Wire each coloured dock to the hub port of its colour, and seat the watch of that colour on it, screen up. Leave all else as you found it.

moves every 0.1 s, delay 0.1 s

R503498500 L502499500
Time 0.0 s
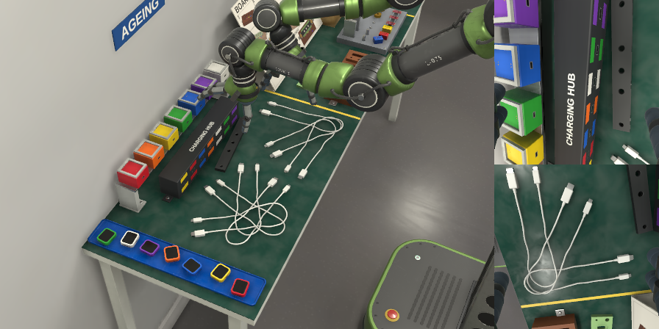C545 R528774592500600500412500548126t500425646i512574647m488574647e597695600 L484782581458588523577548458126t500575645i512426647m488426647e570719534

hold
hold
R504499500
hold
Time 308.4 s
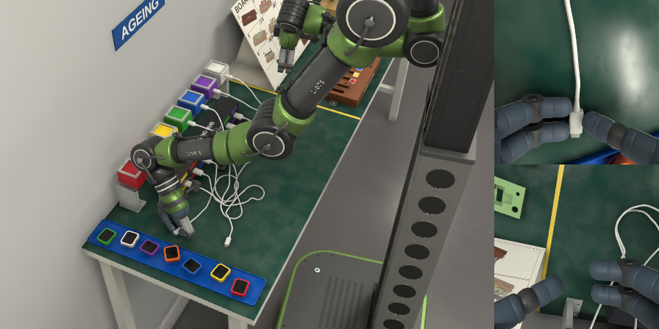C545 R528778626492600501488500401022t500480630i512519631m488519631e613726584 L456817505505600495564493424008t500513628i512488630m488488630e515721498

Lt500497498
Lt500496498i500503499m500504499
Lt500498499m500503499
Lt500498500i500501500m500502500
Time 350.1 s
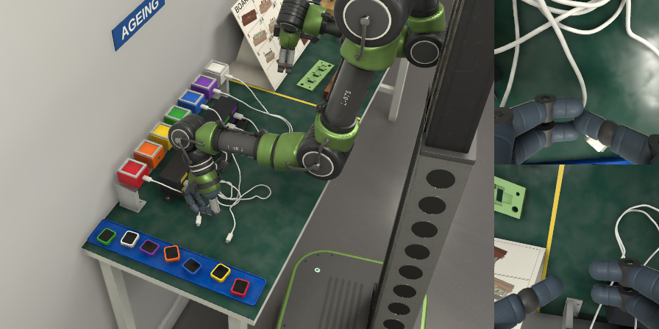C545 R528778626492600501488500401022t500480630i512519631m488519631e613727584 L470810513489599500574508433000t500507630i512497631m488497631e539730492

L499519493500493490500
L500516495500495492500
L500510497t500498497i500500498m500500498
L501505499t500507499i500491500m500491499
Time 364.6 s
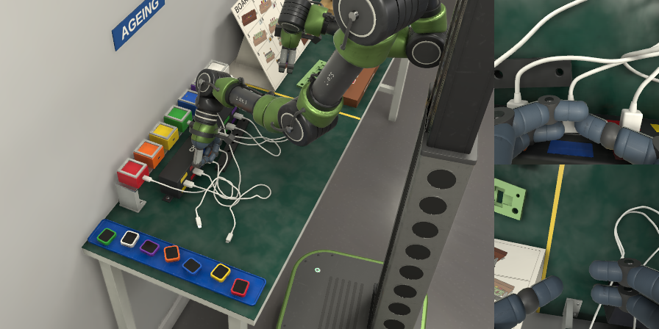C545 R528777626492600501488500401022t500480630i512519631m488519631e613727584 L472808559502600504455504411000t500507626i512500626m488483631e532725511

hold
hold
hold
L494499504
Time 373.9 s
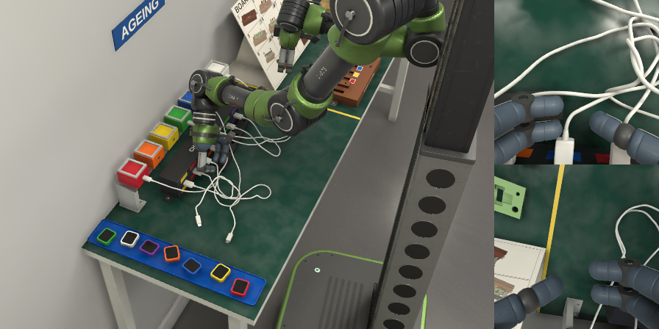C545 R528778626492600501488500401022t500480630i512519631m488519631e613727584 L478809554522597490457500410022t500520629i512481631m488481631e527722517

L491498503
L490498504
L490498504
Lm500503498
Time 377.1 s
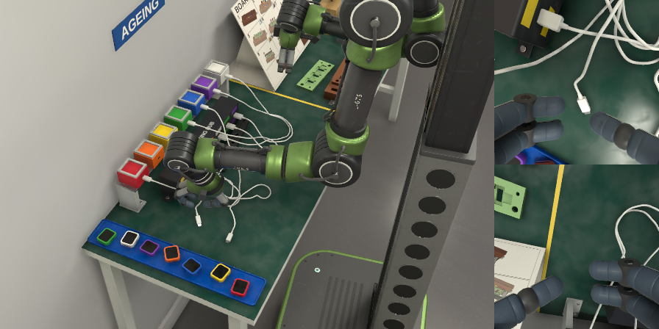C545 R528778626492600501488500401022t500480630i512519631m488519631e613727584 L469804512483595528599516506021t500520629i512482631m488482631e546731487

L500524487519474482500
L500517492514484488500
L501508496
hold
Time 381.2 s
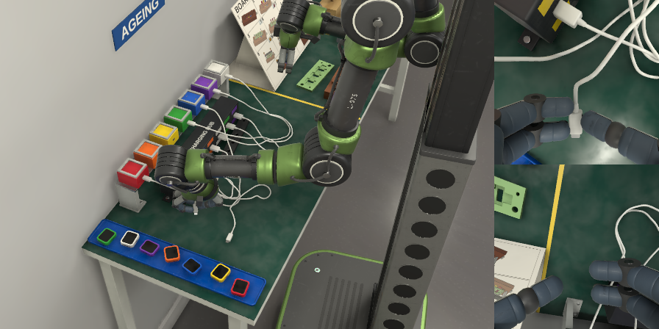C545 R528778626492600501488500401022t500480630i512519631m488519631e613727584 L467803514483595527598517503007t500512629i512489630m488488630e543730487

L500499500
hold
hold
hold
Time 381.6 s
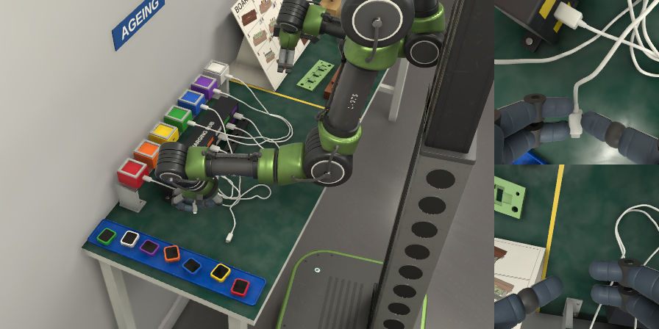C545 R528778626492600501488500401022t500480630i512519631m488519631e613727584 L467803514482595527598517503007t500512629i512489630m488488630e543730487

hold
L502500500
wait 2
L499491502496508506500
L496483504492515511500
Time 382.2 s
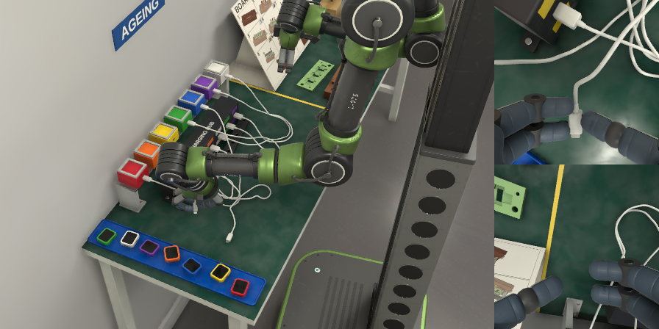C545 R527778626492600501488500401022t500480630i512519631m488519631e613727584 L467802514482595526598519501007t500512629i512489630m488488630e543730487

L494477506489522515500
L493477507487525515500
L493479509486527514500
L491481510485528512500
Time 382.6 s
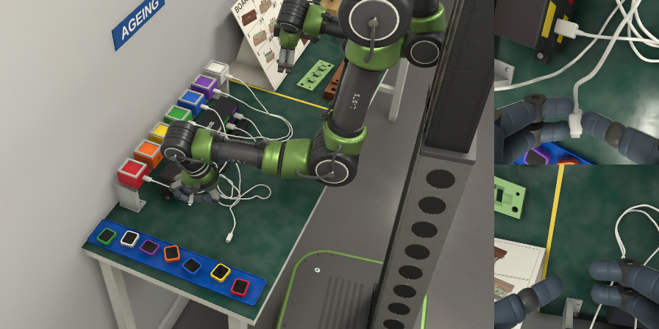C545 R528778626492600501488500401022t500480630i512519631m488519631e613727584 L464795516472594520590533472007t500512629i512489630m488488630e547731488

L491482510485529511500
L490483511484529509500
L491484512483528508500
L491485513482527507500
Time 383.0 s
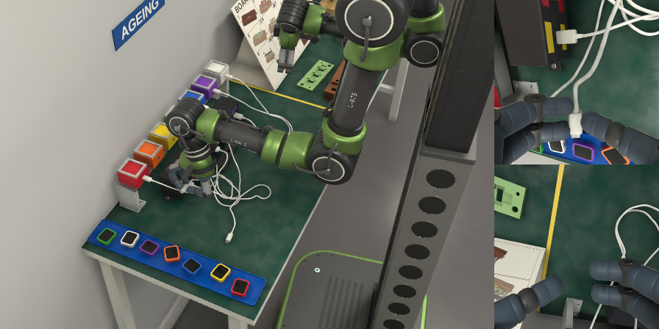C545 R527778626492600501488500401022t500480630i512519631m488519631e613727584 L460790520467594513571533438007t500512629i512489630m488488630e546731490

L491487514482526505500
L491489515484525502500
L490493515485524499500
L491496515487522496500
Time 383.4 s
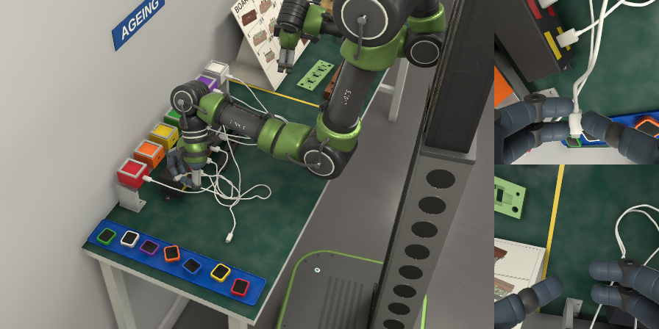C545 R528778626492600501488500401022t500480630i512519631m488519631e613727584 L457786524466594504548521415007t500512629i512489630m488488630e542730493

L491498516488521494500
L492499516490520492500
L492499517490519490500
L492500518491519490500
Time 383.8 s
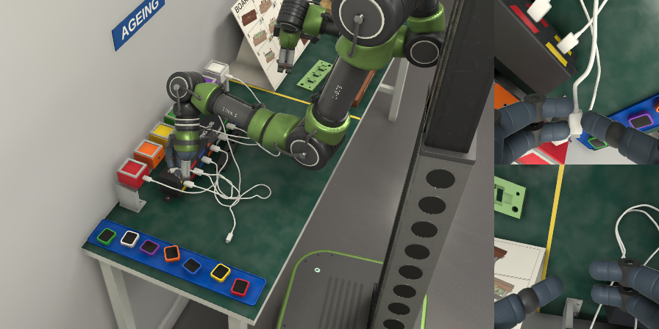C545 R528778626492600501488500401022t500480630i512519631m488519631e613727584 L454786530476597498525504403007t500512629i512489630m488488630e535728499

L493501519494521493500
L493503518497524496500
L495505515498525496500
L496505511498525495500
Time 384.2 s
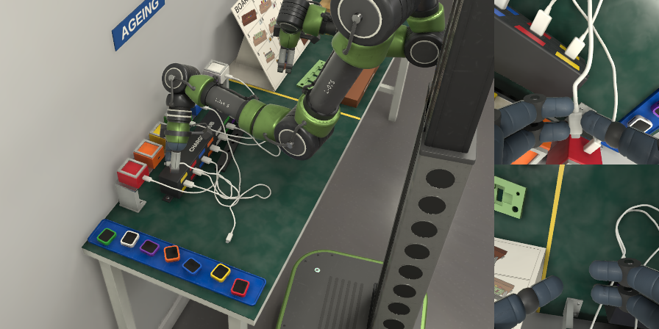C545 R528778626492600501488500401022t500480630i512519631m488519631e613726584 L451787536482598499502499400007t500512629i512489630m488488630e531726503

L497506509498524494500
L497507508497524494500
L497508508497524493500
L497507508497524493500
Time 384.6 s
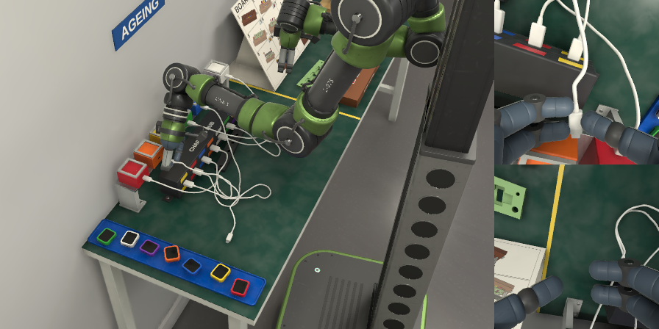C545 R528778626492600501488500401022t500480630i512519631m488519631e613727584 L450790539489599500474497404007t500512629i512489630m488488630e530726505

L497507509497523493500
L498506508497522494500
L499505505498516496500
L500502502
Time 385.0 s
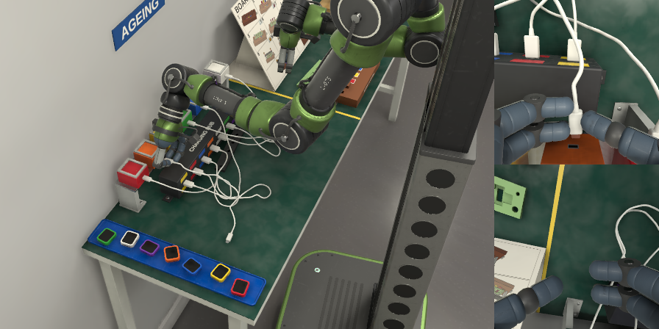C545 R528778626492600501488500401022t500480630i512519631m488519631e613727584 L449792542497600498451496413007t500512629i512489630m488488630e528725506

hold
hold
hold
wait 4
L497498499501500499500
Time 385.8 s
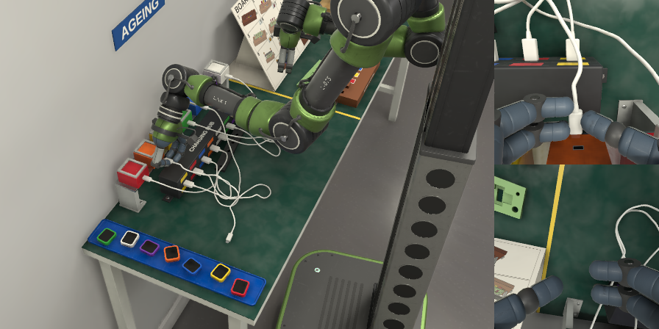C545 R528778626492600501488500401022t500480630i512519631m488519631e613726584 L449792542497600498448497415007t500512629i512489630m488488630e528725506

L494497500502500498500
L492497500502500498500
L494499501
L495500501
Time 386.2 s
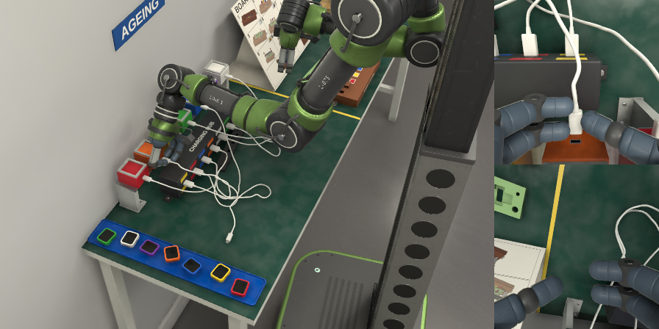C545 R528778626492600501488500401022t500480630i512519631m488519631e613727584 L447792542499600500448499414007t500512629i512489630m488488630e526724507

L497500501
hold
hold
Lt500497498
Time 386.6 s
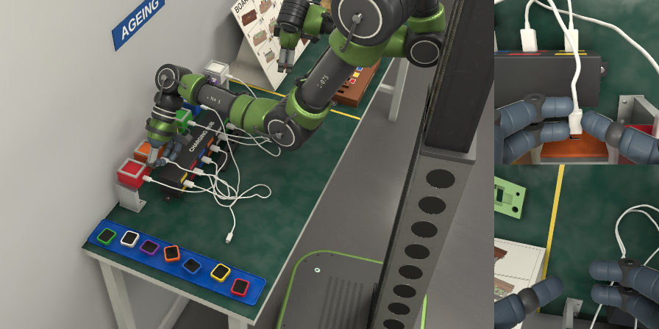C545 R528778626492600501488500401022t500480630i512519631m488519631e613726584 L447792542499600500448499414007t500512629i512489630m488488630e525724507

Lt500496498i500503499m500503499
hold
hold
L501499500
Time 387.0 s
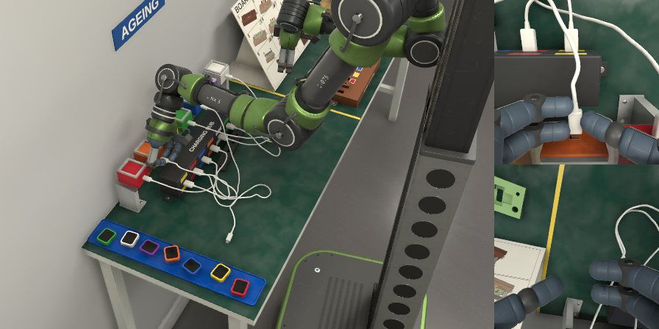C545 R528778626492600501488500401022t500480630i512519631m488519631e613727584 L446792543499600500448499414006t500512629i512489631m488488630e525724507

hold
L502499500
hold
L501499500m500502499
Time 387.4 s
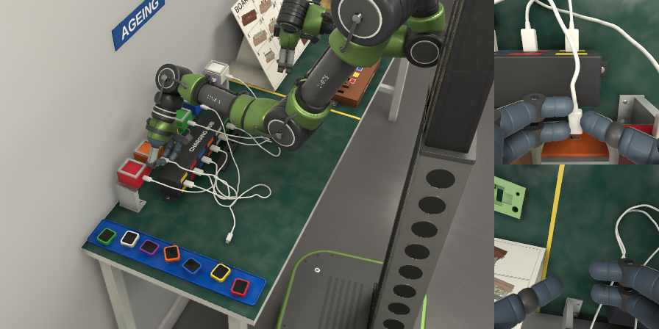C545 R528778626492600501488500401022t500480630i512519631m488519631e613727584 L447792543499600500448499414006t500512629i512489631m488488630e525724507

L500499500t500498499i500503499
L499499500
L498499500
Lt500497498
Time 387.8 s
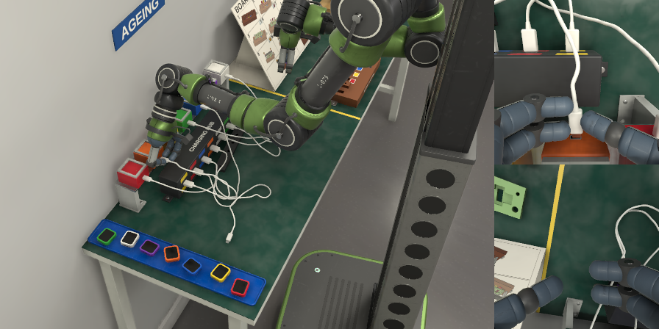C545 R528778626492600501488500401022t500480630i512519631m488519631e613726584 L447792543499600500448499414007t500512629i512489631m488488630e525724507

Li500503498
Lt500496498m500503499
hold
hold
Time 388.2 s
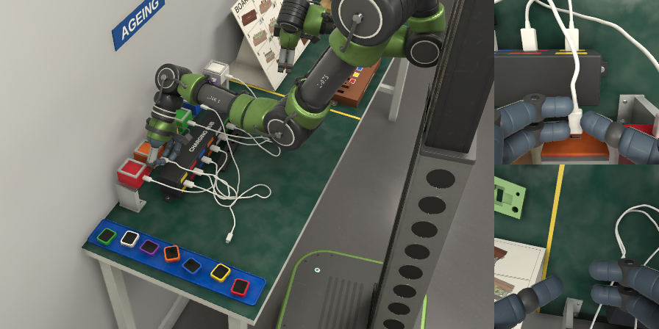C545 R528778626492600501488500401022t500480630i512519631m488519631e613727584 L446792543499600500448499414006t500512629i512489631m488488630e525724507

L501499500
L502499500
hold
hold
L500499500t500498499i500503499m500502499
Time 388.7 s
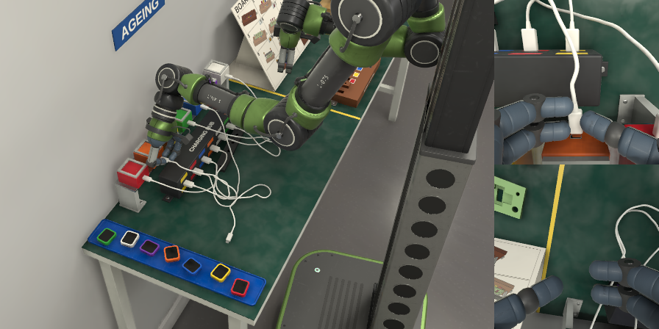C545 R528778626492600501488500401022t500480630i512519631m488519631e613727584 L447792543499600500448499414006t500512629i512489631m488488631e525724507

hold
L499499501
L498499501
Lt500497499
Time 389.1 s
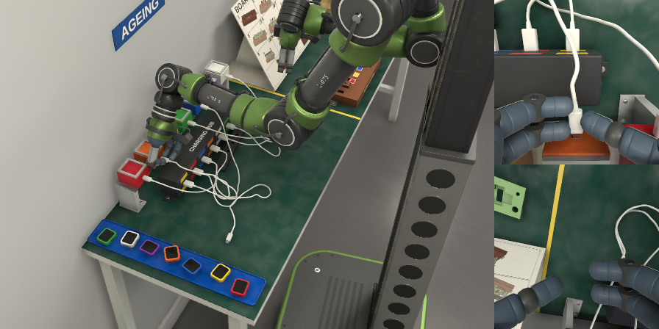C545 R528778626492600501488500401022t500480630i512519631m488519631e613726584 L446792543499600500448499414007t500512629i512489631m488488631e525724508

Lt500496498
Li500504498
Lm500503498
hold
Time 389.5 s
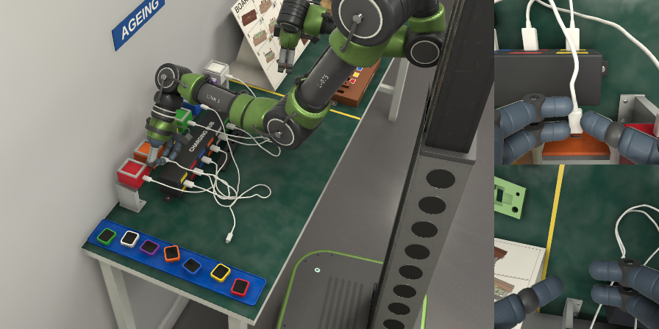C545 R528778626492600501488500401022t500480630i512519631m488519631e613727584 L446792543499600500448499414006t500512629i512489631m488488630e525724508

hold
L498499500502501499500
L497499500504502498500
L496499500505503498500
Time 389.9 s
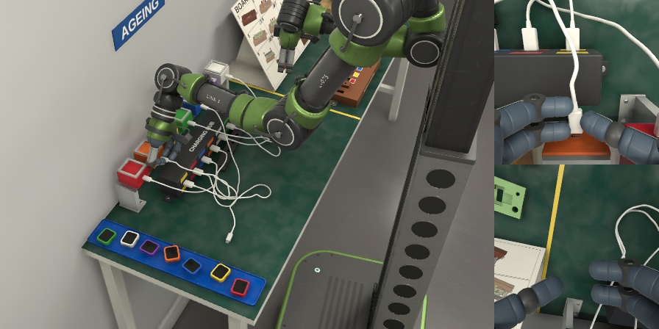C545 R528778626492600501488500401022t500480630i512519631m488519631e613727584 L446792543501600502447502415006t500512629i512489631m488488630e525724507

L496498500505503498500
L495498501
L495499501503502499500
hold
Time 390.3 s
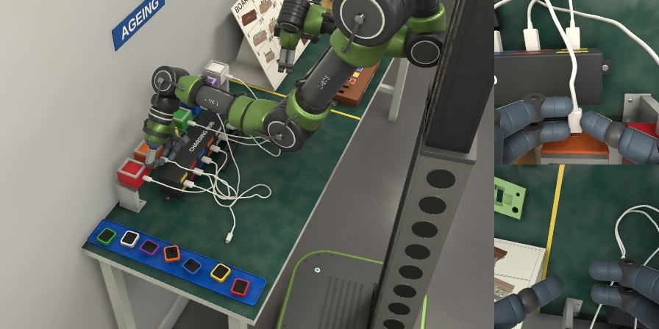C545 R528777626492600501488500401022t500480630i512519631m488519631e613727584 L446792543502600506445506417006t500511629i512488631m488488630e524724506

L496499501
hold
hold
L496499501500501500500t500495497i500506497m500505498
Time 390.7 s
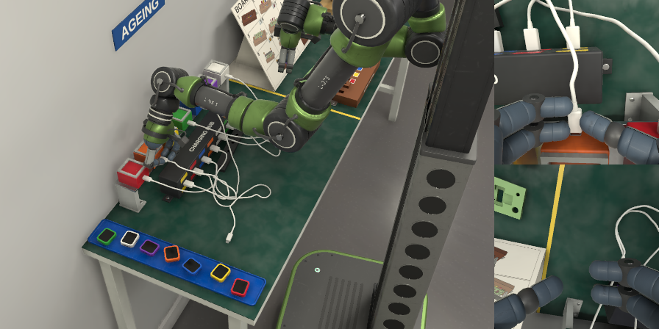C545 R528777626492600501488500401022t500480630i512519631m488519631e613727584 L446792543503600506444507417006t500511629i512488631m488488630e525724506

L496499501500502500500t500494496
L495499502500503500500m500506497
L493498503500504501500t500494497
L491498504500504501500
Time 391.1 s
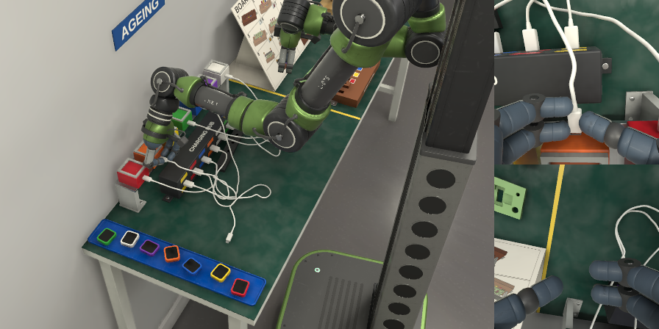C545 R528777626492600501488500401022t500480630i512519631m488519631e613727584 L445792543503600506442507419006t500511628i512488630m488488630e524724506

L490497505500504501500
L490497505501503500500
L488497505
hold
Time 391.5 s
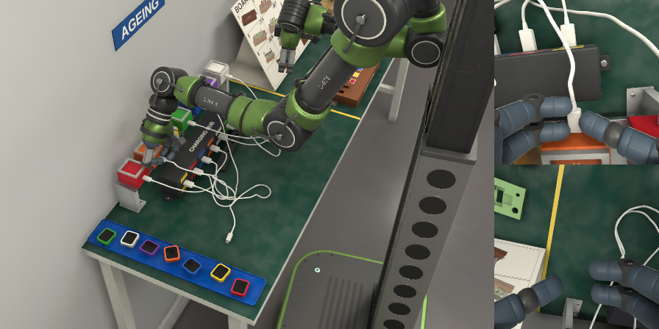C545 R528777626492600501488500401022t500480630i512519631m488519631e613727584 L445792543504600506439507421005t500510628i512488631m488488630e524723506

L488497506
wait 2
L493498504
L497498502m500506497
L499499501t500499498i500504498m500503498
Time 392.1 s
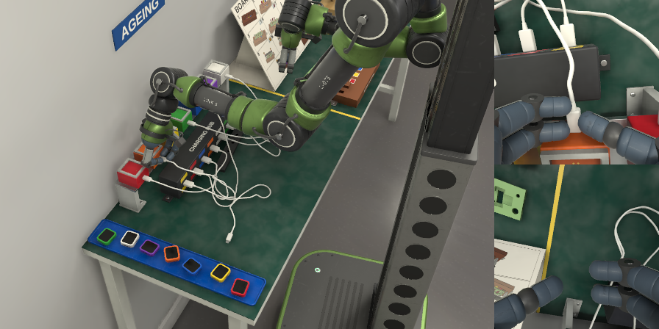C545 R528777626492600501488500401022t500480630i512519631m488519631e613727584 L445792543503600506439507421006t500510628i512487631m488488630e524724506

L500499500t500506500i500497499m500497499
L500499500t500510501i500493500m500493500
L501499500t500510502i500492500m500492501
L501499500500500500500t500510502i500493500m500492501
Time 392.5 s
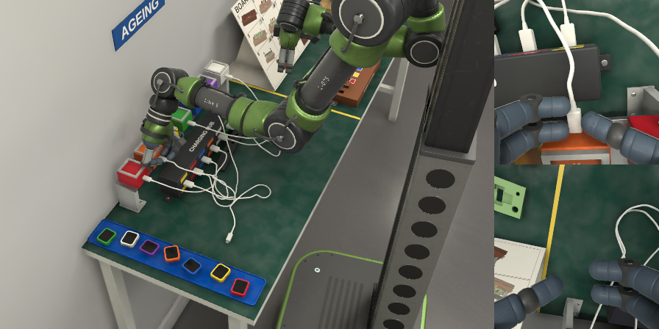C545 R528778626492600501488500401022t500480630i512519631m488519631e612727584 L445792543503600506439507421014t500515628i512484630m488485630e525724506

Lt500508502i500497500m500493501
Lt500506501
Lt500505501m500499500
L500500498m500502500
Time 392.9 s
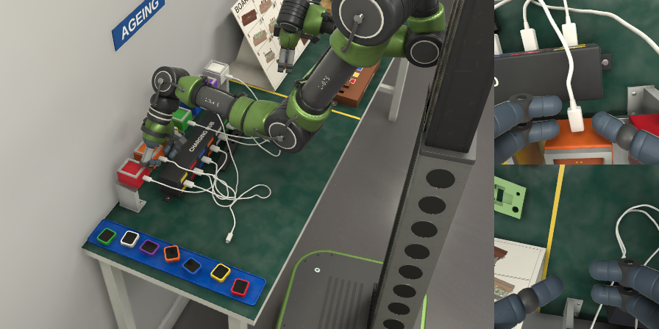C545 R528778627492600501488500401022t500480630i512519631m488519631e612727584 L445791544502600506439506421027t500522629i512479630m488477631e525724506

Lt500503501
L503495496t500502501
L507485494
L518477490t500500501
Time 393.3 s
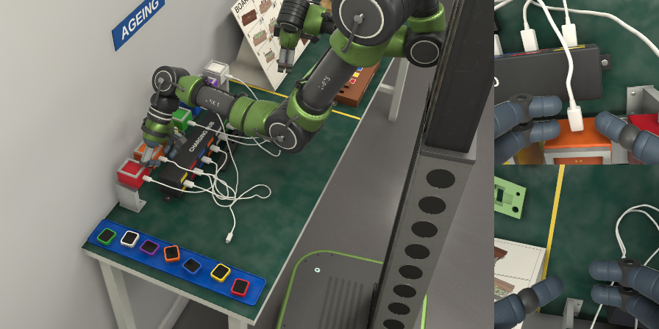C545 R527778626492600501488500401022t500480630i512519631m488519631e613727584 L446790543503600506439506421028t500525630i512479630m488480631e526725505

L531474485t500497500
L543478479
L550482476t500497499
L550485476
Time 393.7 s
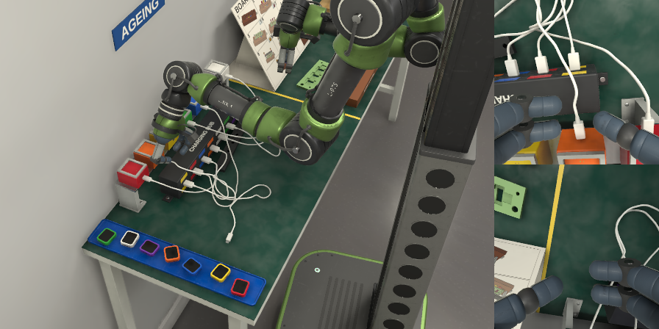C545 R528778626492600501488500401022t500480630i512519631m488519631e613726584 L460782536502600506439507421025t500522630i512479630m488480631e538729498

L547487477
L536491482
L521495489
hold
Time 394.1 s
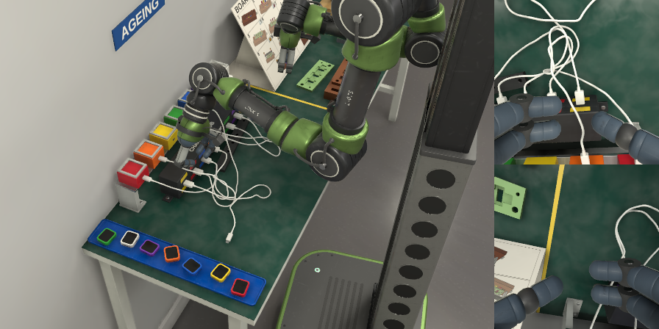C545 R528778626492600501488500401022t500480630i512519631m488519631e612727584 L470779531502600506439507421025t500521629i512479630m488480631e549731490

hold
hold
hold
B500499500
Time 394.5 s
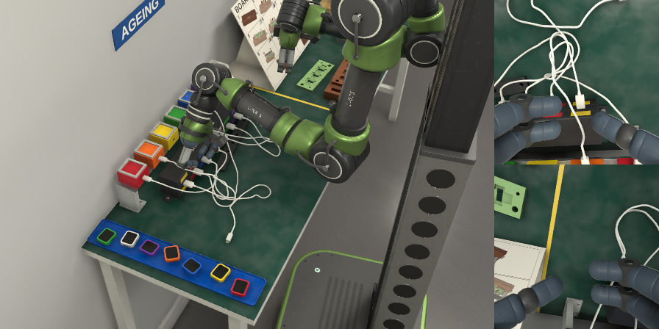C545 R527778626492600501488500401022t500480630i512519631m488519631e612727584 L471779531503600506439507421025t500521629i512479630m488480631e549731490

B502493496
B505480489
B508466481
B510454475
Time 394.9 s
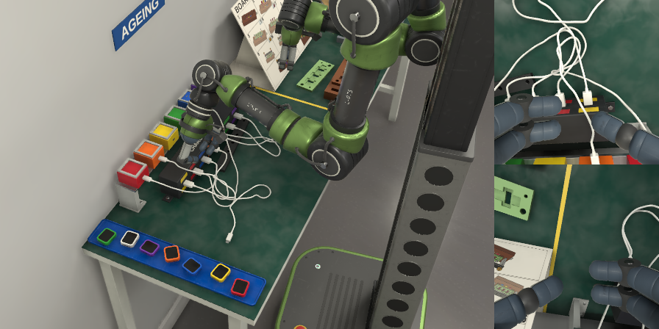C545 R531777634492600502485501401022t500480630i512519631m488519631e614727591 L471779540503600507437508423025t500521629i512479630m488480631e548731499

B511447471
B512443469
B512445470
B511451473
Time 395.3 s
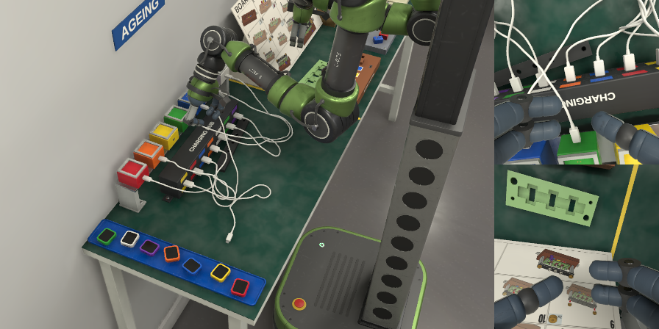C545 R542778665492600501476499403022t500480630i512519631m488519631e621727612 L474779577504600505430506429025t500521629i512479630m488480631e547731526

B508461478
B505474484
B502488492
hold
